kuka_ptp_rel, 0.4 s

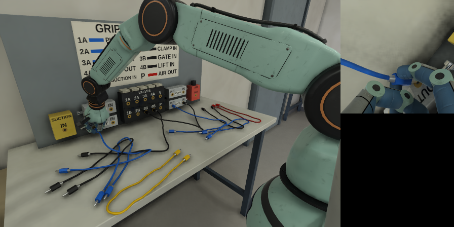R joints -18 57 63 -18 31 32, 695 203 47, 40 0 -92, 92 0 40, 18, tips 0 27 99, 11 2 141, -12 4 143. Torso joints 281. Base. Camera -57 398 413, 72 -59 -37, -63 -77 -1

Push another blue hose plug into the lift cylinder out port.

PTP_REL {A1 -1.70, A2 0.42, A3 -0.87, A4 0.81, A5 2.68, A6 0.63}
GRIP(2.9)
